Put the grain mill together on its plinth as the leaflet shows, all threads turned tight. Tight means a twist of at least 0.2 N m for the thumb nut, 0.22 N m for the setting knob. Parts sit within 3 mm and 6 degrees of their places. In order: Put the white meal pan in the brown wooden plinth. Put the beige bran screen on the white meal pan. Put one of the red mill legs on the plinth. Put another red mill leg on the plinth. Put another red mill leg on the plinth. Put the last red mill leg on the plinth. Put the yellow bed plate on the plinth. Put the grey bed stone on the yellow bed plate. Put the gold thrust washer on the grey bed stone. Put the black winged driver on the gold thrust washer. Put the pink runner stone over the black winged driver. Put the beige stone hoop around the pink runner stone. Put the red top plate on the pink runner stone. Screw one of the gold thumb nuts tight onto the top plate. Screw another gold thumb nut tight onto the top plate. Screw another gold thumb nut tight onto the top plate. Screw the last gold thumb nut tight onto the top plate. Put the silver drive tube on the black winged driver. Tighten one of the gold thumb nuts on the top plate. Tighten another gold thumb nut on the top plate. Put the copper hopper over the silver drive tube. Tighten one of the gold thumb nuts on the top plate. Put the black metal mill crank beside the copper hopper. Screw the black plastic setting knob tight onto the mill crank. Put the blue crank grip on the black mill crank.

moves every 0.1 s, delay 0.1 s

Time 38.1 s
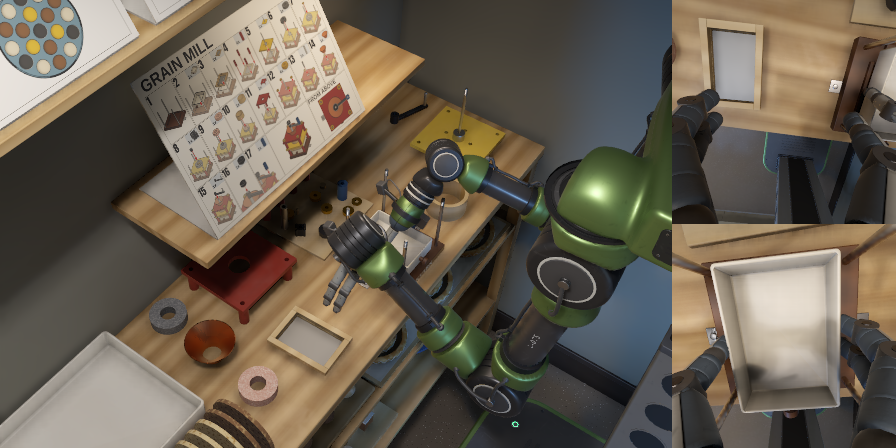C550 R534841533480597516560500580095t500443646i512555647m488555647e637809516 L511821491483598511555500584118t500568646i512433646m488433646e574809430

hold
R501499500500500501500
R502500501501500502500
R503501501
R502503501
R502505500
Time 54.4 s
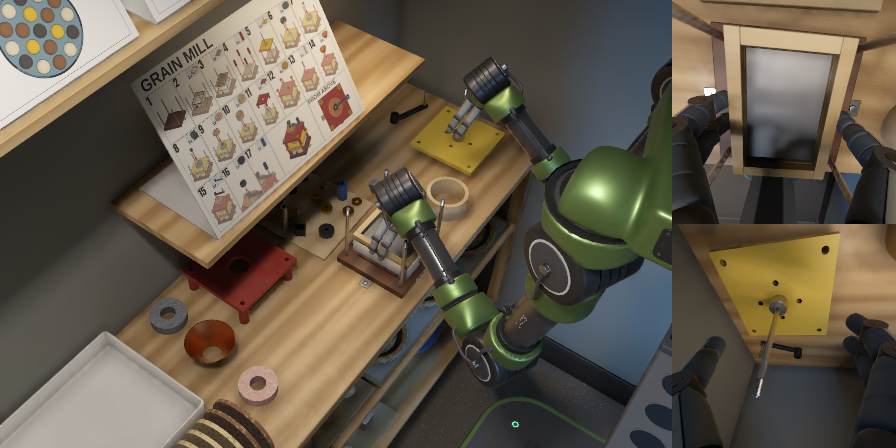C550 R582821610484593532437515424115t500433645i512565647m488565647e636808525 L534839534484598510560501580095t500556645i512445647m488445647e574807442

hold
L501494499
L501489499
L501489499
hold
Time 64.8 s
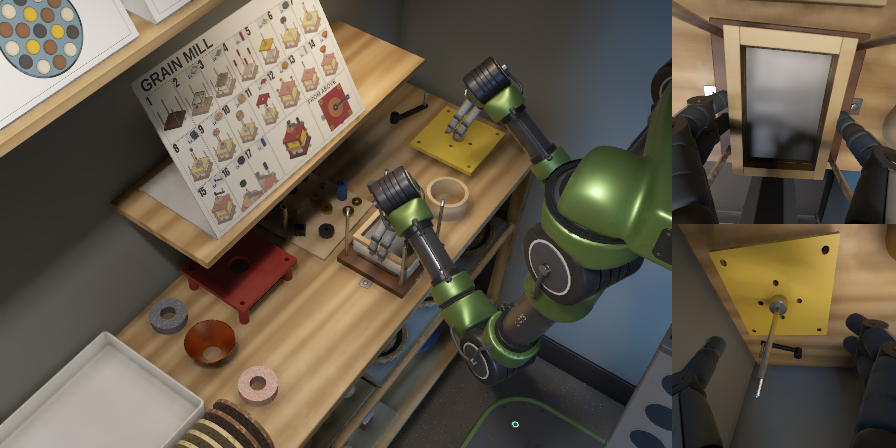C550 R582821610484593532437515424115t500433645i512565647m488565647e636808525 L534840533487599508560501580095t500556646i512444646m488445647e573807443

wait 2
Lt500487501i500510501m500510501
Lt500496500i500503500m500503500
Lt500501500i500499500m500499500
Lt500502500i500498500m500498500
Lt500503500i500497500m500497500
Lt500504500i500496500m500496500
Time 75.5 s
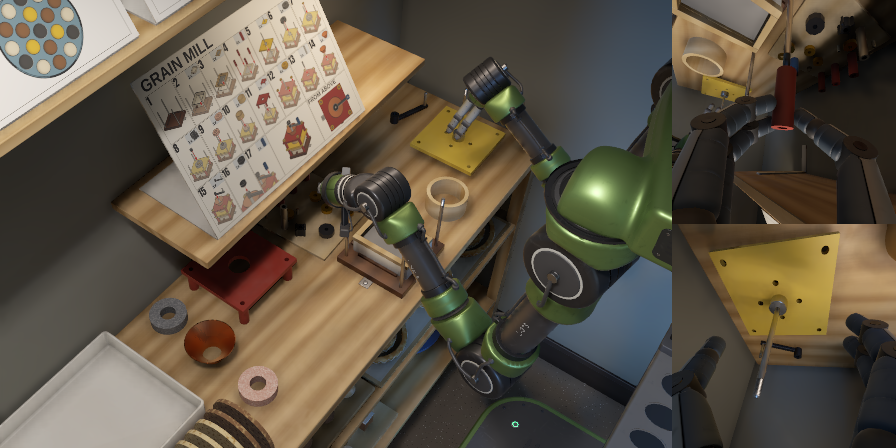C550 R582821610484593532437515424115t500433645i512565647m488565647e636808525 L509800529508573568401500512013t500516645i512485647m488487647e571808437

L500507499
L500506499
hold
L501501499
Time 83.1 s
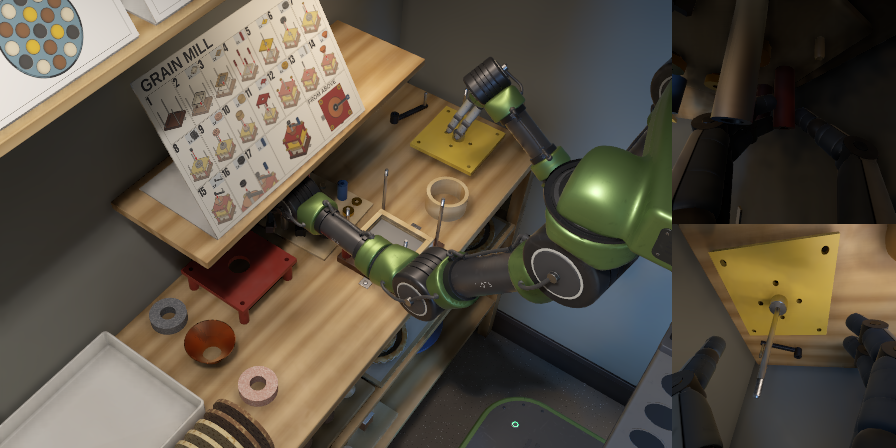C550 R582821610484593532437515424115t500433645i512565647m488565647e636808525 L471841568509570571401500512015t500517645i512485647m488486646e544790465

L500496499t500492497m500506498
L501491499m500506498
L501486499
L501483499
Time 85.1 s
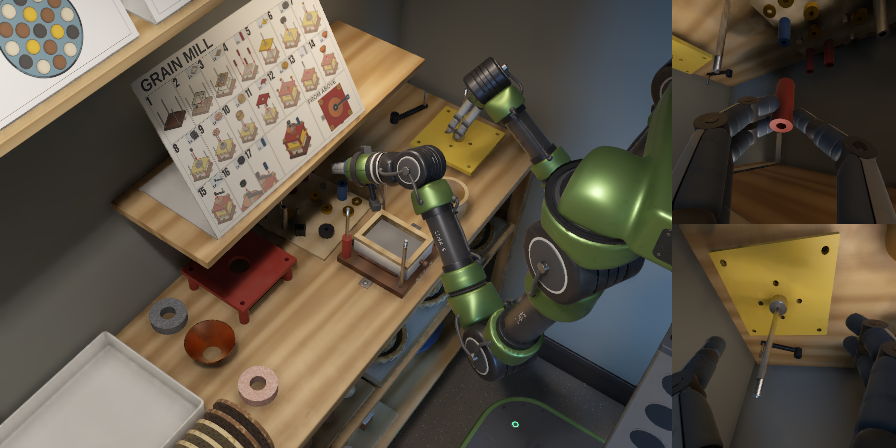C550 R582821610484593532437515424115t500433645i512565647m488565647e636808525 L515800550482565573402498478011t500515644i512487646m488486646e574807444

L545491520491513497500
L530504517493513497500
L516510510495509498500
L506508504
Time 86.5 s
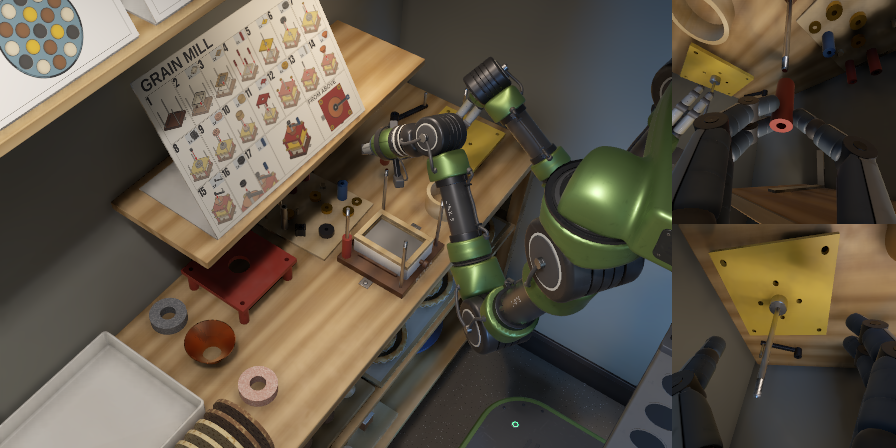C550 R582821610484593532437515424115t500433645i512565647m488565647e636808525 L530800557498580560400501495011t500515644i512487646m488486646e573804455

L500498502477500496500
L500498501478500496500
L501500500484500497500
L501503499
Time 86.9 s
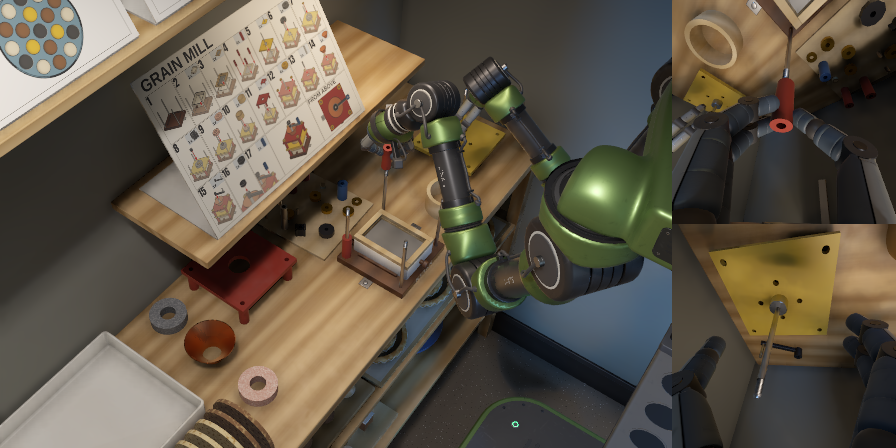C550 R582821610484593532437515424115t500433645i512565647m488565647e636808525 L530800558502593538400504494011t500515644i512487646m488486646e569797469

L501505498
L500507498
L500506499
L500505499
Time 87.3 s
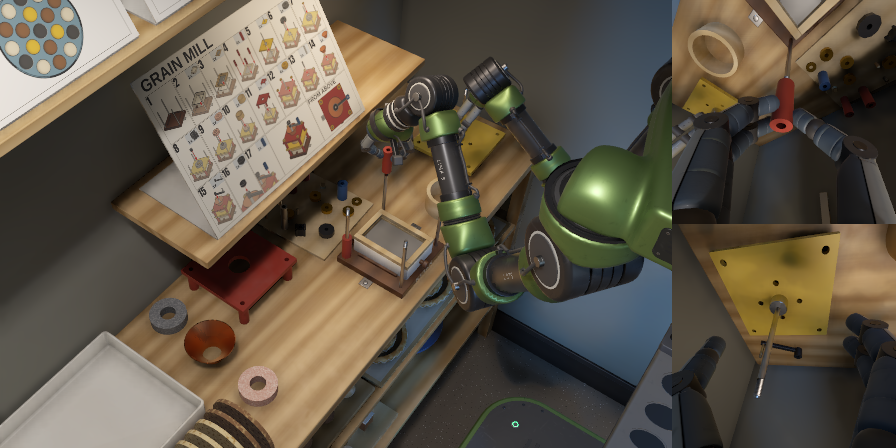C550 R582821610484593532437515424115t500433645i512565647m488565647e636808525 L530802557503594533400505494011t500515644i512487646m488486646e569795471

hold
hold
hold
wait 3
L500498498
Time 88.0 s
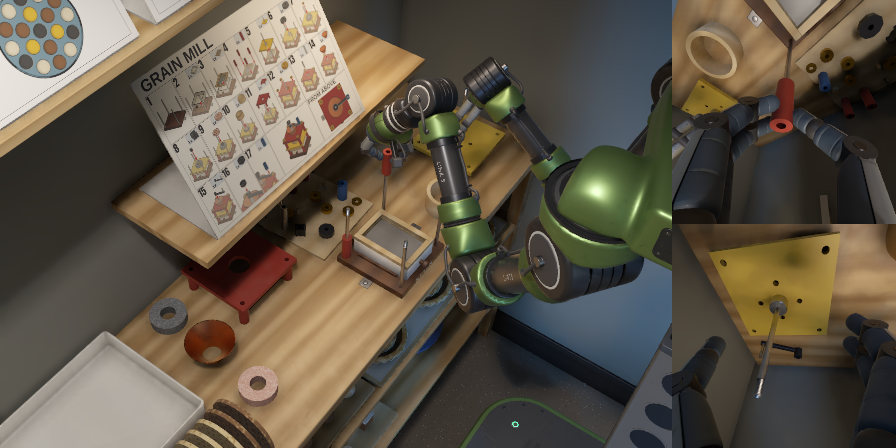C550 R582821610484593532437515424115t500433645i512565647m488565647e636808525 L530803558503594533400505494011t500515644i512487646m488486646e569795471

hold
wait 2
L500514498
L500529498
L500541498
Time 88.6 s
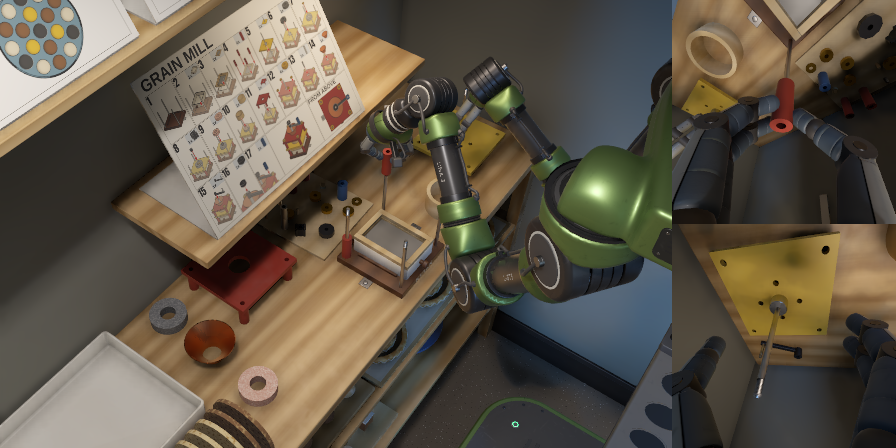C550 R582821610484593532437515424115t500433645i512565647m488565647e636808525 L530803557502594533400505494011t500515644i512487646m488486646e569796470

L500545498
L500546499
L500547498
L500546499
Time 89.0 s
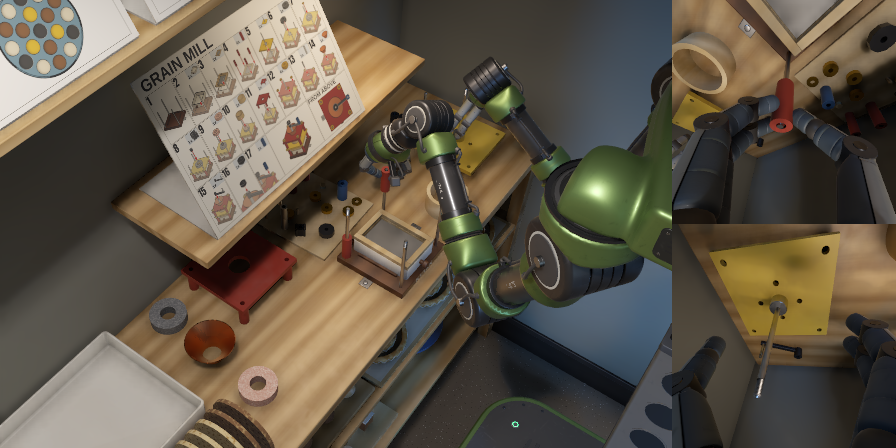C550 R582821610484593532437515424115t500433645i512565647m488565647e636808525 L530818557503594533400505494011t500515644i512487646m488486646e571799465

L500545498
L500540499
L500533498t500496499i500503499m500505498
L500520499t500499500i500501500m500502500
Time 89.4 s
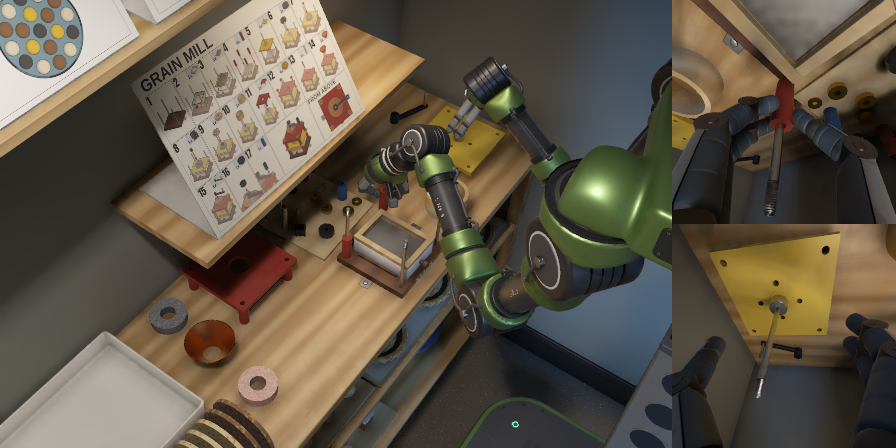C550 R582821610484593532437515424115t500433645i512565647m488565647e636808525 L530833557503594533400505494011t500515644i512487646m488486646e572801461

Lt500501500i500499500m500499500
Lt500502500i500498500m500498500
Lt500503500i500497500m500497500
Lt500504500i500495500m500496500
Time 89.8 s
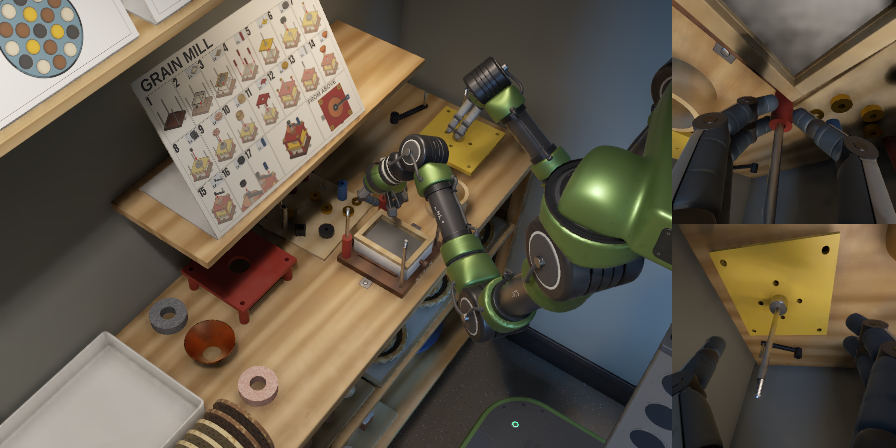C550 R582821610484593532437515424115t500433645i512565647m488565647e636808525 L530838557503594533400505494015t500517645i512485646m488484647e572802459

Lt500505500i500493500m500493500
Lt500504501m500495500
Lt500503501
hold
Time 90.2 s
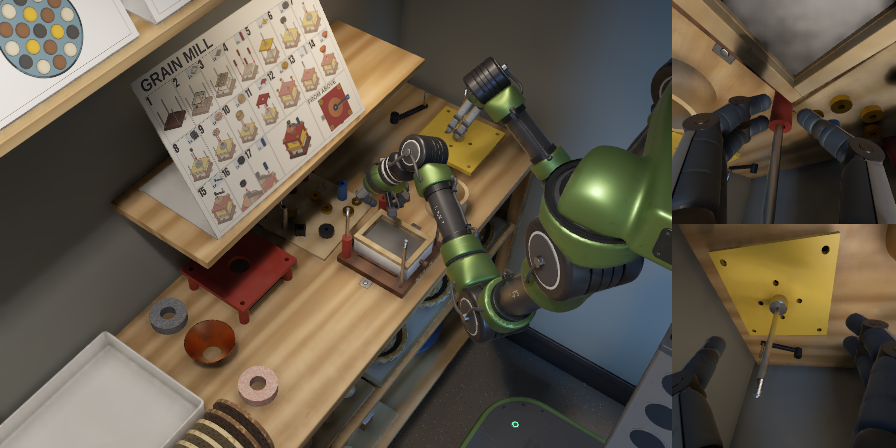C550 R582821610484593532437515424115t500433645i512565647m488565647e636808525 L529838557503594533400505494027t500522645i512479646m488478647e572802459

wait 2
L501486500
L501474503501500501500t500502500i500498500m500499500
L498469515502500504500
L493474528503500508500m500499500
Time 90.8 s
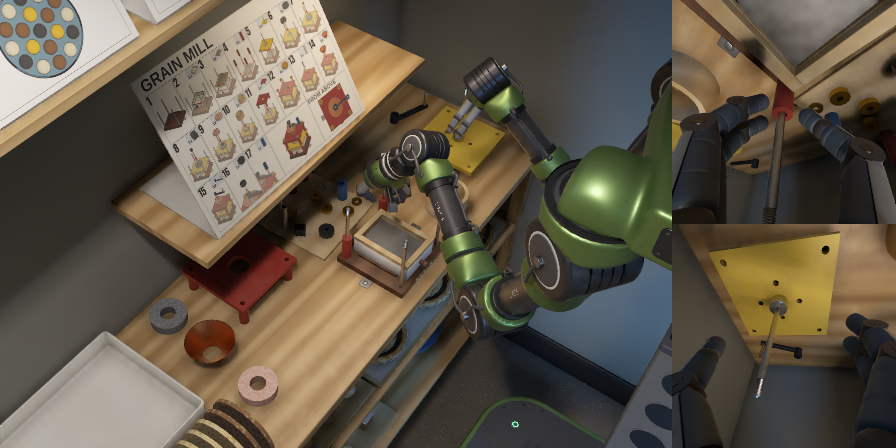C550 R582821610484593532437515424115t500433645i512565647m488565647e636808525 L530834558502594534400504494029t500523646i512477647m488478647e572801460

L485481540506501512500m500499500
L476486545508501514500
L465491543512502515500
L456496535516502514500
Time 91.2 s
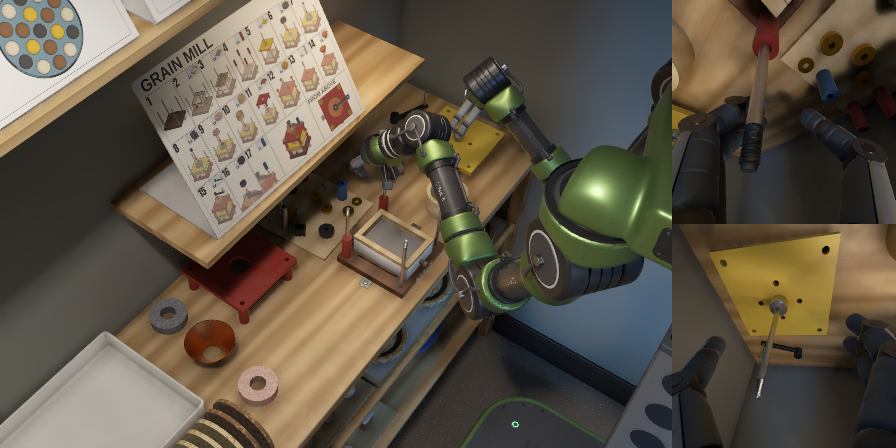C550 R582821610484593532437515424115t500433645i512565647m488565647e636808525 L522827573488590541401490494031t500524646i512476647m488477647e570796470

L447501519520499512500
L440505503523495509500
L437506487523492503500
L437507478522492497500
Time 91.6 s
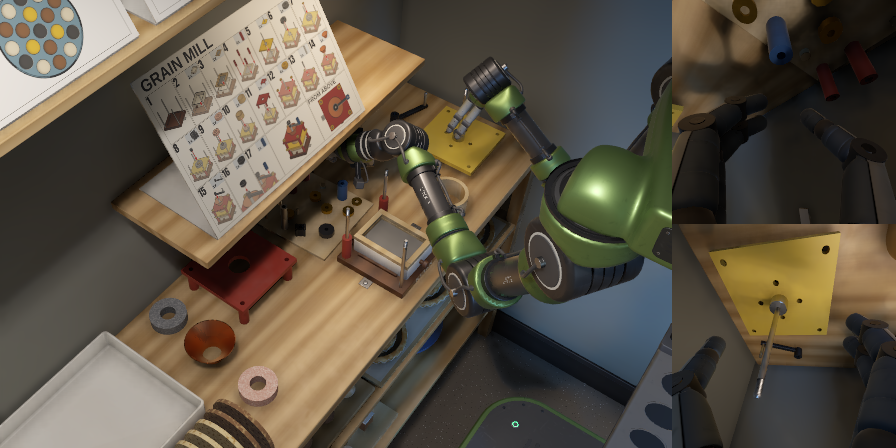C550 R582821610484593532437515424115t500433645i512565647m488565647e636808525 L506828579478579558402481489031t500524646i512476647m488477647e567796469

L438510483519493492500
L442513494515494489500
L453513506507496489500
L466509512501498490500
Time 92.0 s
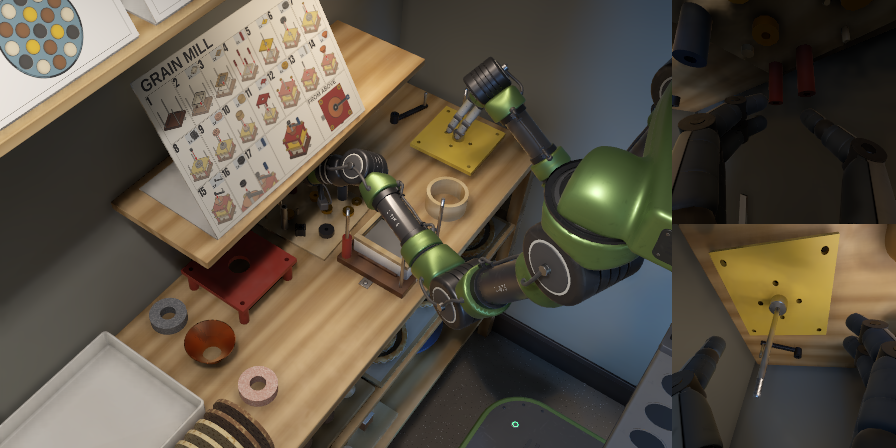C550 R582820610484593532437515424115t500433645i512565647m488565647e636808525 L485831575479567571403493479031t500524646i512476647m488477647e560797464

L481504510498499493500
hold
hold
L501499499
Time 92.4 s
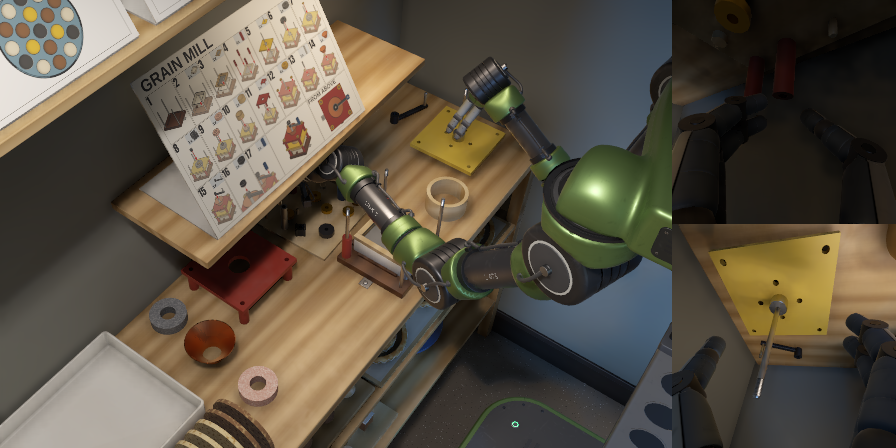C550 R582821610484593532437515424115t500433645i512565647m488565647e636808525 L479833578484569570403501477031t500524646i512476647m488477647e553791471

hold
hold
L500508499
L500515499499500501500
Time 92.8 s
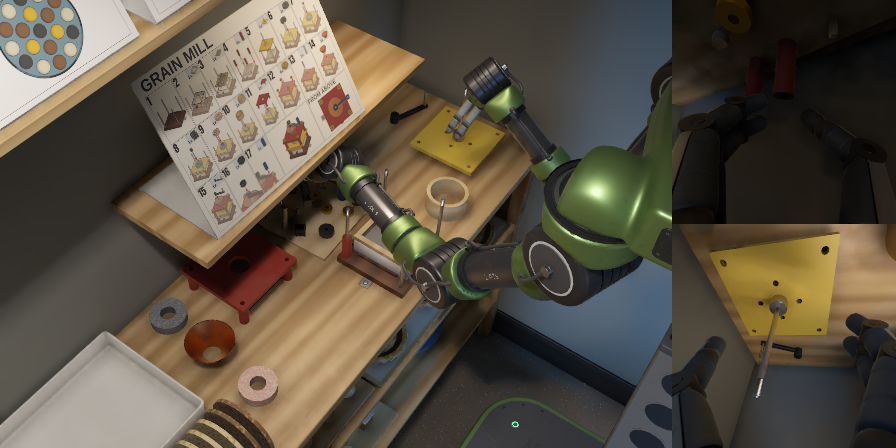C550 R582821610484593532437515424115t500433645i512565647m488565647e636808525 L479833578484569570403500477031t500524646i512476647m488477647e553790471

L501520498
L501519499t500496500i500504500m500505500
L501513498t500495500i500505500
Lt500495500i500505500m500505500
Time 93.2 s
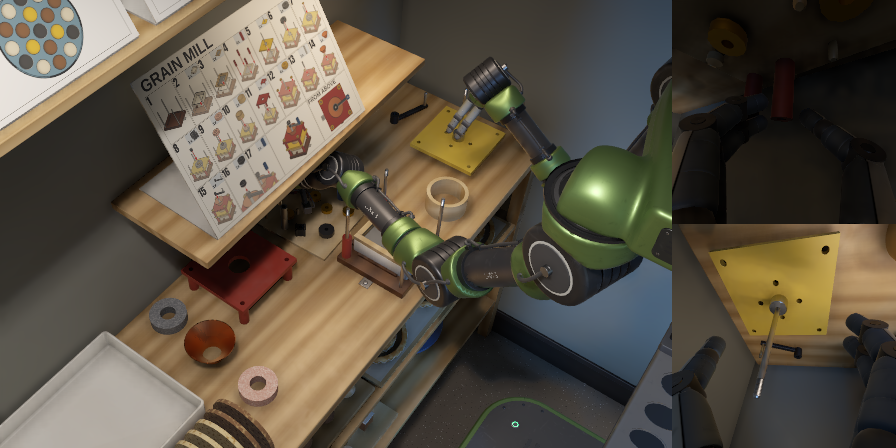C550 R582821610484593532437515424115t500433645i512565647m488565647e636808525 L479840578483570570403500477027t500523646i512478647m488478647e553790472

Lt500495500i500505500m500505500
L500500499t500495500i500505500m500505500
Lt500495500i500505500m500505500
Lt500499500i500505500m500506500
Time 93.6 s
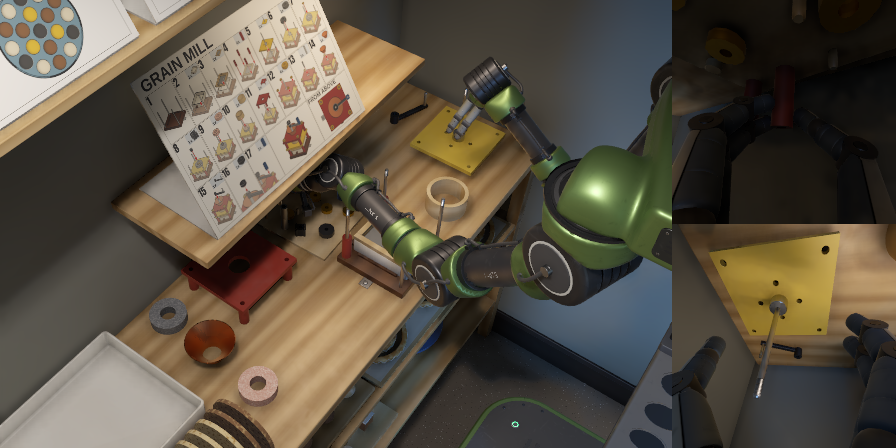C550 R582821610484593532437515424115t500433645i512565647m488565647e636808525 L479841578483570570403499477016t500517646i512483647m488484647e553790472

Lt500497499i500502499m500502499
Lt500494497i500504498m500504498
Lt500490496i500506497m500506497
L500498499
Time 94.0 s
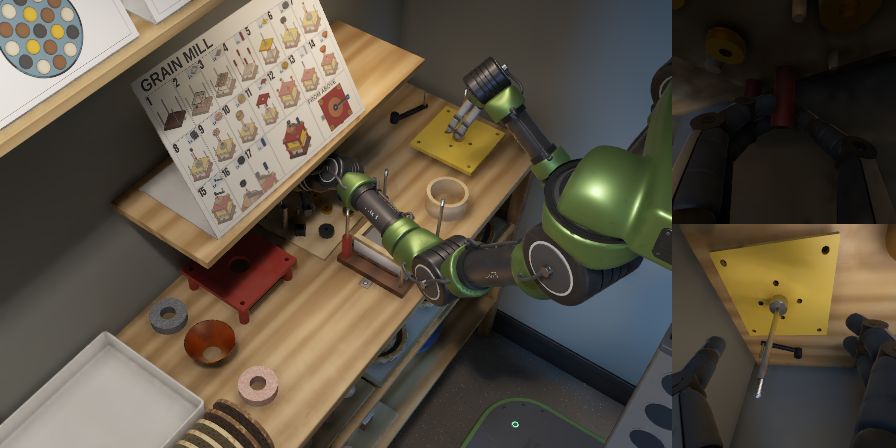C550 R582821610484593532437515424115t500433645i512565647m488565647e636808525 L479841578483570570403499477014t500516645i512484647m488485647e553790472

L501494499m500507497
L501488499
L501484499
L501483497501500500500
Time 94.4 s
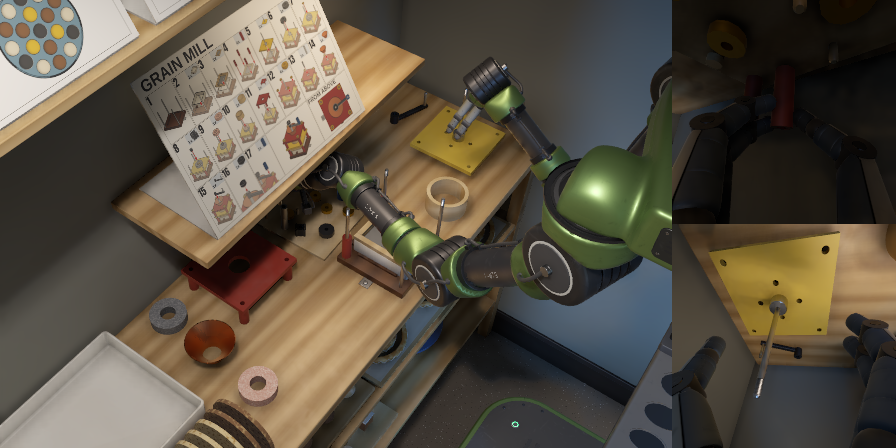C550 R582821610484593532437515424115t500433645i512565647m488565647e636808525 L479839578483570570403499477014t500516645i512484646m488485646e553790472

L503485491503501500500
L506488482505503501500
L511486468505504501500
L516482458505504501500
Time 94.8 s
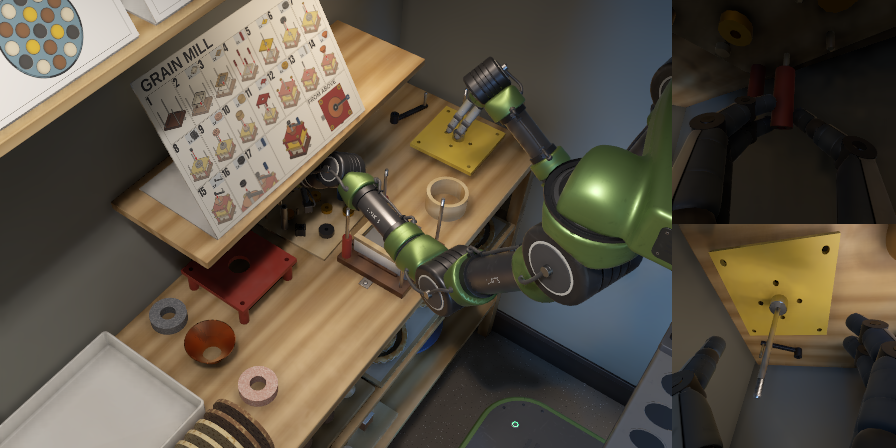C550 R582821610484593532437515424115t500433645i512565647m488565647e636808525 L480834574485567573402500479014t500516645i512484646m488485646e556795465

L521473451504502501500
L523466450503500501500
L526460453502497502500
L528457456502496502500
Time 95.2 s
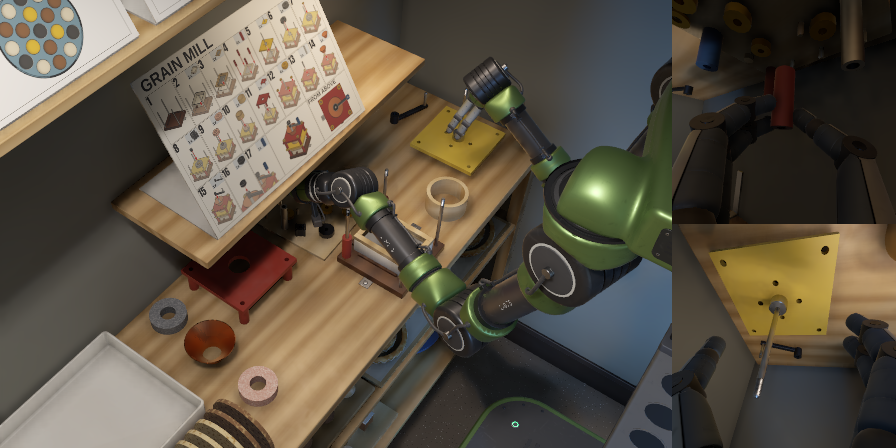C550 R582821610484593532437515424115t500433645i512565647m488565647e636808525 L487825560485564575402499481014t500516645i512484646m488485646e562802454

L531456459
L533455460501498501500
L535455462500502501500
L536456463499506501500
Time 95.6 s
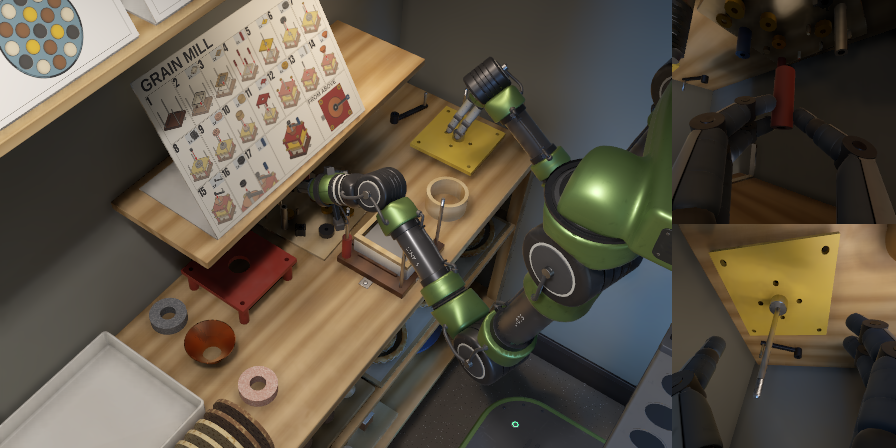C550 R582821610484593532437515424115t500433645i512565647m488565647e636808525 L497811546481563575403498477014t500516645i512484646m488485646e570807443

L537458463497512500500
L539462461496518499500
L541469459494523498500
L544477457494528498500
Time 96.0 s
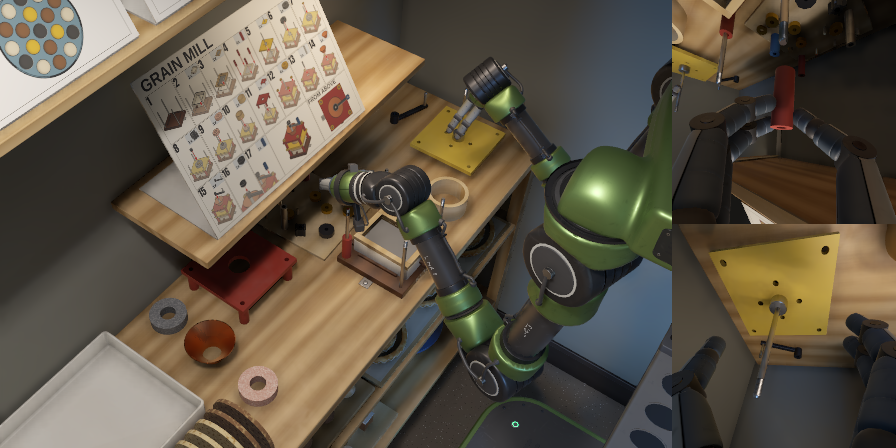C550 R582821610484593532437515424115t500433645i512565647m488565647e636808525 L509797533491565575400497491014t500516645i512484646m488485646e575808436

L546487456493530499500
L546495455494531499500
L545503456494530500500
L542510459495527500500
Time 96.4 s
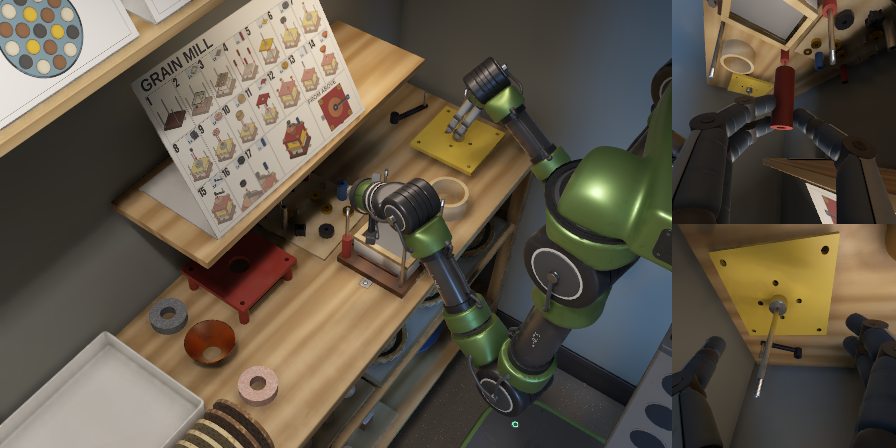C550 R582821610484593532437515424115t500433645i512565647m488565647e636808525 L525793519516571569403499524014t500516645i512484646m488485646e579809430

L533515468496519500500
L522518479498512500500
L512513489
hold
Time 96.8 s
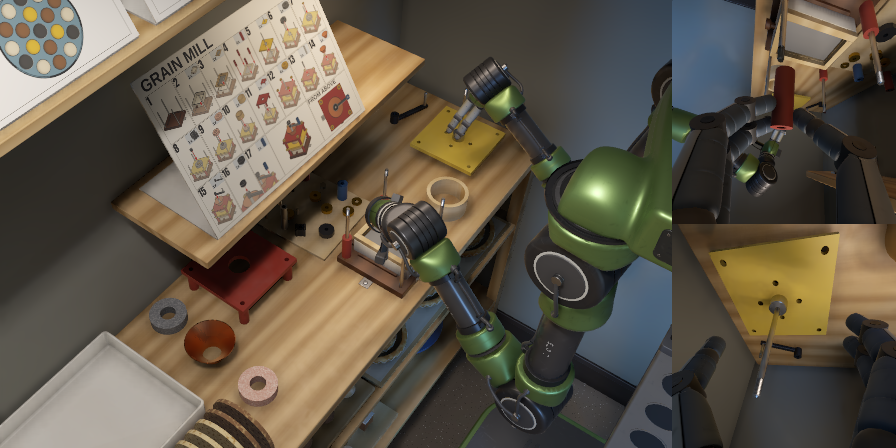C550 R582821610484593532437515424115t500433645i512565647m488565647e636808525 L536799508530573561410500544014t500516645i512484646m488485646e587810421

hold
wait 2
L501500499
L501501500
L501502501
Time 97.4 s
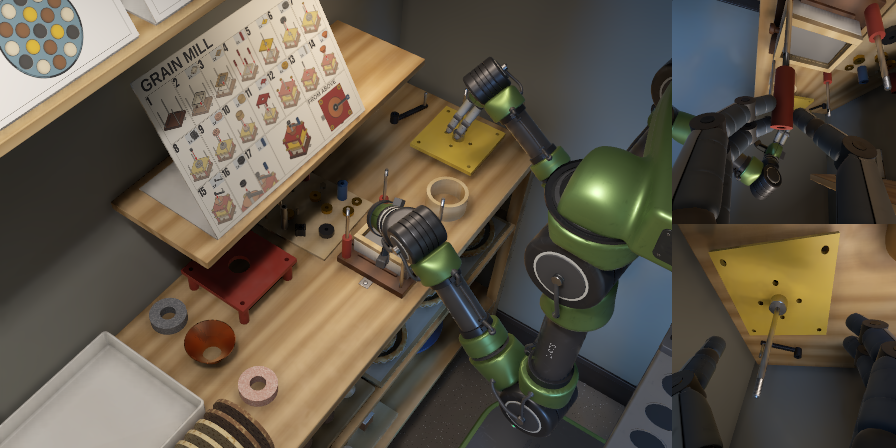C550 R582821610484593532437515424115t500433645i512565647m488565647e636808525 L537799508531573561411500545014t500516645i512484646m488485646e587810421

L501503501
L502504501
L502506500
L501507499
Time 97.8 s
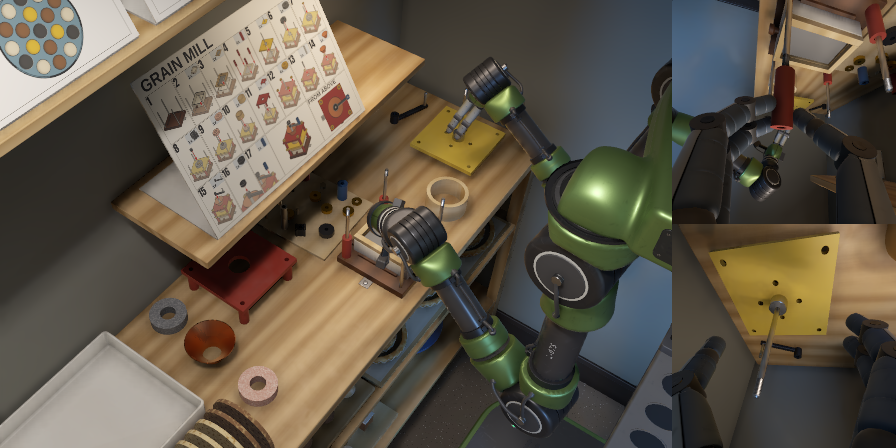C550 R582821610484593532437515424115t500433645i512565647m488565647e636808525 L537800509531573561411500545014t500516645i512484646m488485646e588810420

L501507499
L501505499
hold
hold
